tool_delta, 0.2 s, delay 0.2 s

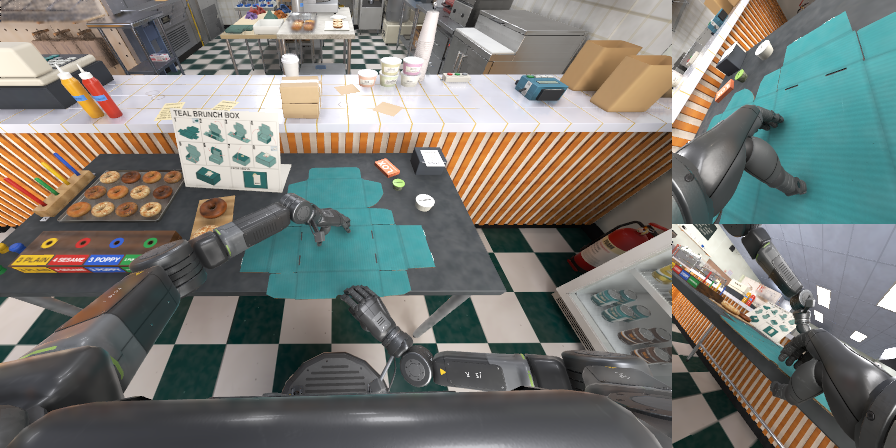R 37 649 225, -49 65 58, -41 -76 50, 35, tips 15 22 124, 21 72 125, 4 72 125, -12 72 122, -27 74 109. L -8 640 457, 2 100 2, -86 3 -50, 96, tips 16 11 122, 21 -106 124, 4 -105 125, -13 -107 122, -28 -104 102. Base. Head -1 51. Camera 655, 0 78 62, 100 0 0

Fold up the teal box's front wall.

R475519510501502498500t500500500i500500500m500500500r500500500l500500500 L502503510497501500490t501497501m500503501 B500500500 E501500
